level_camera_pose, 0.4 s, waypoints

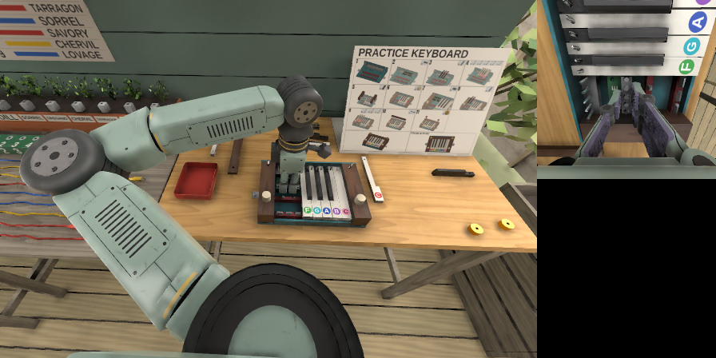R 52 457 345, 0 100 0, -4 0 -100, 15. Base. Camera 496, 0 78 62, 100 0 0
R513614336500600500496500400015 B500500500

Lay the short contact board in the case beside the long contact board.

R513616337500600501496501400000
